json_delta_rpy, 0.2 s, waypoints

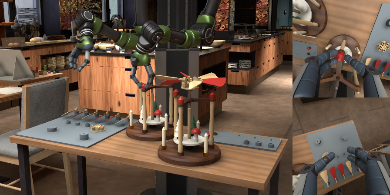R 292 -504 303, 16 -37 -91, -67 -72 17, 30, tips 0 -24 145, 12 23 147, -12 23 146. L 431 -194 238, 3 11 -99, -41 -91 -11, 14, tips 0 16 144, 12 -17 147, -12 -15 147. Base. Camera 2119 -200 539, -98 1 -21, 1 100 -1

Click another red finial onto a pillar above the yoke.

{"right": {"position": {"x": 7.3, "y": 15.9, "z": 0.9}, "rotation": {"roll": 1.1, "pitch": 1.0, "yaw": 0.5}, "thumb": {"thumb_x": 0.0, "thumb_y": 0.3, "thumb_z": -0.1}, "index": {"index_x": 0.0, "index_y": 0.6, "index_z": -0.1}, "middle": {"middle_x": 0.0, "middle_y": 0.1, "middle_z": -0.1}}, "left": {"position": {"x": 0.2, "y": -0.2, "z": 2.1}, "rotation": {"roll": 0.0, "pitch": -0.1, "yaw": 0.0}, "grip": 0.19, "thumb": {"thumb_x": 0.0, "thumb_y": 6.0, "thumb_z": 0.0}, "index": {"index_x": 0.0, "index_y": -6.0, "index_z": 0.0}, "middle": {"middle_x": 0.0, "middle_y": -8.0, "middle_z": 0.0}}, "base": {"forward": 0.0, "left": 0.1, "turn_left": 0.0}}
